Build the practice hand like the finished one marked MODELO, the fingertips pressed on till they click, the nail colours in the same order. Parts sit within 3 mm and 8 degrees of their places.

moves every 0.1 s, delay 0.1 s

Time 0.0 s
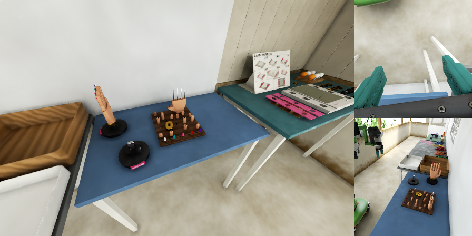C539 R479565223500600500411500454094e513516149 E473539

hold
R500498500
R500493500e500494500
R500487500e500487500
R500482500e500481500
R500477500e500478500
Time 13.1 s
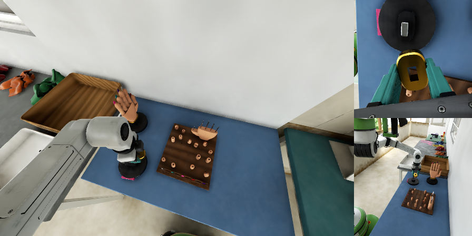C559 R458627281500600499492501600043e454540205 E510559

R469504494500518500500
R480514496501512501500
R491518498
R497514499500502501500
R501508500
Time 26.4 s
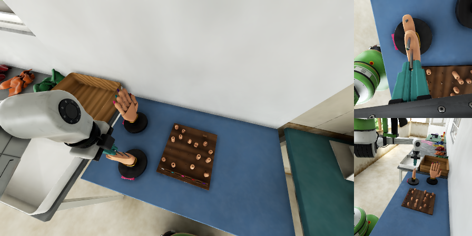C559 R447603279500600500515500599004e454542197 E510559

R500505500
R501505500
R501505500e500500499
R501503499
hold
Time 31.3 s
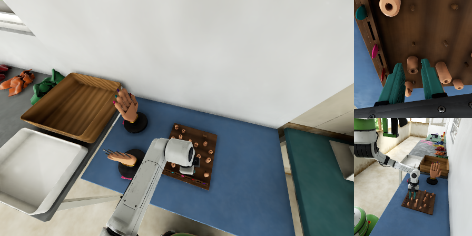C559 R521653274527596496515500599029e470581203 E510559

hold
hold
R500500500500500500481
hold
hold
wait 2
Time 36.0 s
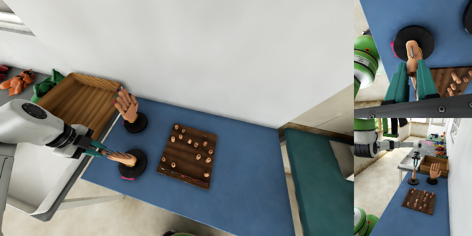C559 R430616281527596496515500599018e457550214 E510559

R500517500500499500500
R500520500
R500520500
R500516500e502504504
R500509500
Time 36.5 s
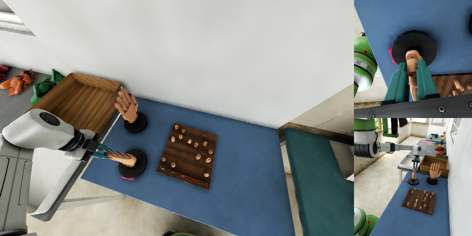C559 R430626281528596496514500599018e459554216 E510559

hold
hold
R501500500500500500510
hold
hold
hold
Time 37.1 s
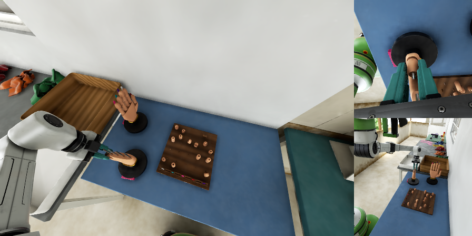C559 R430627282527596496514500599024e459554216 E510559

hold
hold
R500489499
R500476499
R501462500
R505453501
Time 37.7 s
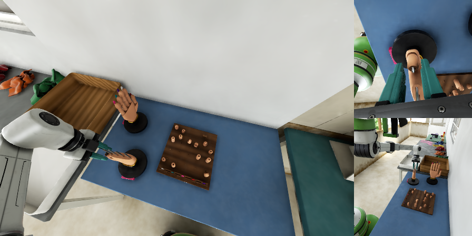C559 R430621281527596496514500599028e457550214 E510559

R511449500501500501500e492476484
R520451500501500502500e492476483
R532461500500500502500
R543472502500500503500
R550487502500500503500
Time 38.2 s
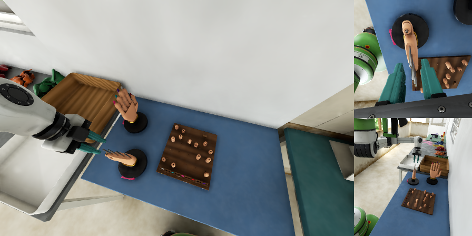C559 R441597282524597497514500599028e454541205 E510559

R552499501500500503500e500504489
R553510502501500503500e501508493
R552515502501500504500e502511499
R551520502500500504500e503515503
R550522502500501503500e503514506
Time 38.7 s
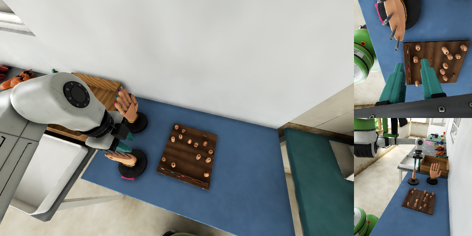C559 R468600283516599498514500599028e455546202 E510559

R549524501501501503500e504515509
R548525502501500504500e505516513
R548526502501500504500e506516517
R548526502501500503500
R547525501500500503500
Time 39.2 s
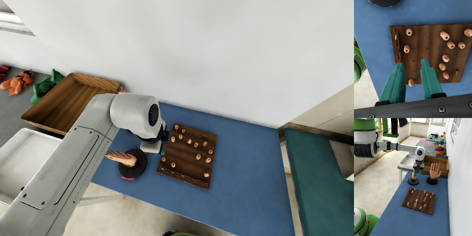C559 R494613284509600499515500599028e457554209 E510559

R547525501500500503500
R547526501501500504500
R547527501501500504500
R544529502501500503500
R539532501500500503500
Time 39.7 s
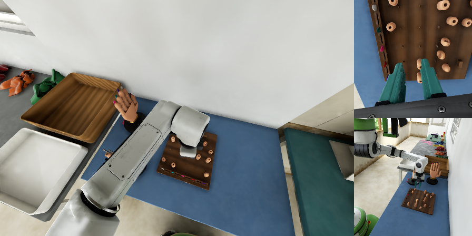C559 R518627285503600500515500599028e464565223 E510559

R528532501
R518530501500500501500
R508524500
R503517499
R500508499
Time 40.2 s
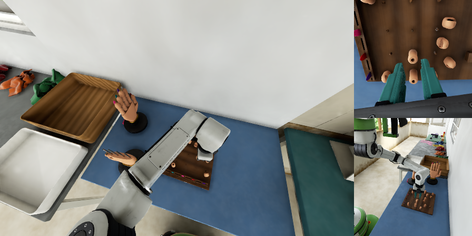C559 R529641286500600500515500599028e470572229 E510559

hold
hold
hold
hold
R499507501501501501500
R499515501
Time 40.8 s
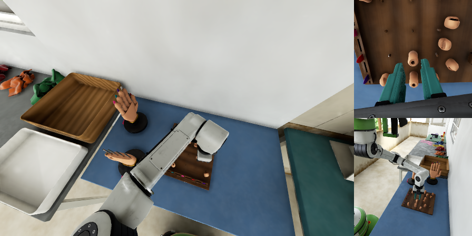C559 R529644286500600500515500599028e471573228 E510559

R499519500
R500517500
R500515500
R500512500
R500507500
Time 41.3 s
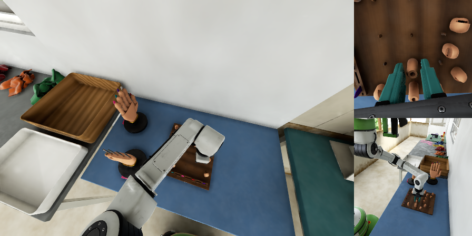C559 R529653286499600501516500599028e472577227 E510559

hold
hold
R500499500500500500482
hold
hold
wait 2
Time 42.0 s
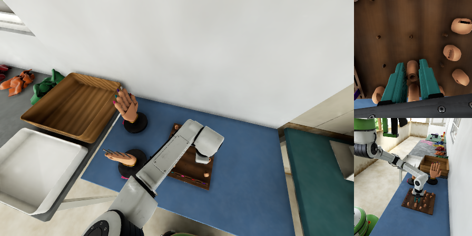C559 R529654286499600501515500599019e473577227 E510559

hold
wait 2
R500488500
R498475499
R489463499
R478458499
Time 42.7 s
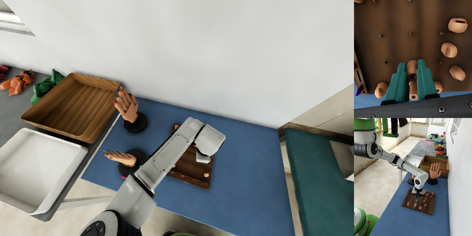C559 R528647285499600501516499599018e470573227 E510559

R466458498499500500500
R458462497
R453466497
R452468498e483471476
R451469498e485471476
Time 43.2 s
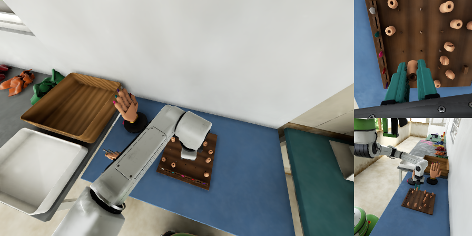C559 R511628284500600500516500599018e462561218 E510559

R451469497
R451469497
R451469497500499500500
R452469497
R452469497
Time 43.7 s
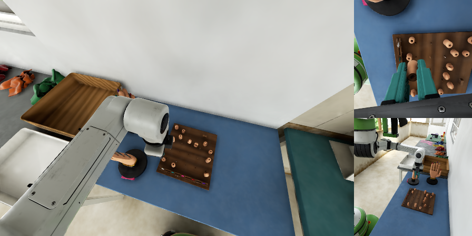C559 R482610283500600500515500599018e455546204 E510559

R451469498e495476486
R451470498
R451470497
R451470497
R453473498
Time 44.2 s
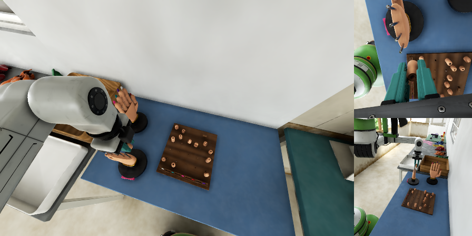C559 R459596281500600500515500599018e453537199 E510559

R456480498e499485501
R465494498e500493500
R476508498e500501501
R488516500
R496515500
